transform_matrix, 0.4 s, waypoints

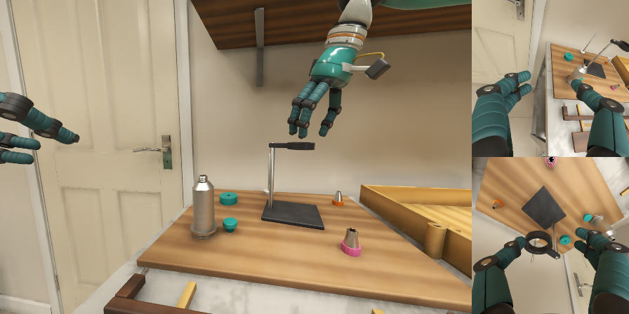R 523 -238 235, 26 14 -95, -43 90 1, 78, tips 0 -48 146, 12 47 147, -12 47 147. L 456 200 214, 74 -45 -50, -38 -89 24, 63, tips 0 42 146, 12 -38 147, -12 -38 147. Base. Head -10 8. Camera 199 -16 226, 98 -17 -14, -17 -99 0
right matrix: -0.865 -0.426 0.265 0.523 -0.403 0.905 0.138 -0.238 -0.298 0.012 -0.954 0.235; gripper: 0.078; thumb: 0.000 -0.048 0.146; index: 0.012 0.047 0.147; middle: -0.012 0.047 0.147
left matrix: 0.560 -0.376 0.738 0.456 -0.010 -0.894 -0.448 0.200 0.829 0.243 -0.504 0.214; gripper: 0.063; thumb: 0.000 0.042 0.146; index: 0.012 -0.038 0.147; middle: -0.012 -0.038 0.147
base: 0.000 0.000 0.000
head: -0.173 0.140

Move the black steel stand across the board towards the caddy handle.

right matrix: -0.836 -0.462 0.296 0.538 -0.436 0.887 0.155 -0.267 -0.334 0.000 -0.943 0.222; gripper: 0.080; thumb: 0.000 -0.049 0.146; index: 0.012 0.048 0.147; middle: -0.012 0.048 0.147
left matrix: 0.240 -0.749 0.617 0.489 -0.100 -0.652 -0.752 0.135 0.966 0.119 -0.231 0.149; gripper: 0.064; thumb: 0.000 0.041 0.146; index: 0.012 -0.040 0.146; middle: -0.012 -0.040 0.146
head: -0.172 0.139
